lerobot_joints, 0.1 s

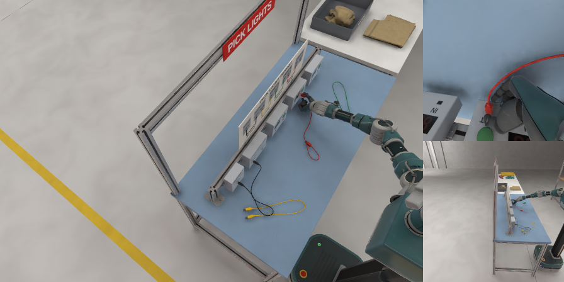R joints 45 54 -59 47 37 -27 -123, 651 -629 907, 79 -61 -8, -2 12 -99, 17, tips 15 25 124, 15 70 125, 6 43 72, -10 39 64, -21 39 59. Torso joints 797. Base. Camera 367 481 2252, 36 -36 -86, -80 -60 -9
{"j1.pos": 45.4, "j2.pos": 54.0, "j3.pos": -59.0, "j4.pos": 47.1, "j5.pos": 37.3, "j6.pos": -27.4, "j7.pos": -122.8, "grip.pos": 17, "thumb_x.pos": 15.0, "thumb_y.pos": 24.8, "thumb_z.pos": 124.4, "index_x.pos": 14.9, "index_y.pos": 69.6, "index_z.pos": 125.0, "middle_x.pos": 6.4, "middle_y.pos": 43.2, "middle_z.pos": 71.6, "ring_x.pos": -10.0, "ring_y.pos": 38.9, "ring_z.pos": 63.6, "little_x.pos": -21.4, "little_y.pos": 39.1, "little_z.pos": 58.6, "t1.pos": 797.4, "forward.pos": 0.0, "left.pos": 0.0, "turn_left.pos": 0.0}

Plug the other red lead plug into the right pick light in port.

{"j1.pos": 41.8, "j2.pos": 57.3, "j3.pos": -57.7, "j4.pos": 54.8, "j5.pos": 32.5, "j6.pos": -29.8, "j7.pos": -116.1, "grip.pos": 17, "thumb_x.pos": 15.5, "thumb_y.pos": 24.9, "thumb_z.pos": 124.7, "index_x.pos": 14.7, "index_y.pos": 69.1, "index_z.pos": 125.0, "middle_x.pos": 6.4, "middle_y.pos": 43.4, "middle_z.pos": 73.3, "ring_x.pos": -10.1, "ring_y.pos": 38.8, "ring_z.pos": 63.7, "little_x.pos": -21.0, "little_y.pos": 39.1, "little_z.pos": 59.0, "t1.pos": 797.4, "forward.pos": 0.0, "left.pos": 0.0, "turn_left.pos": 0.0}
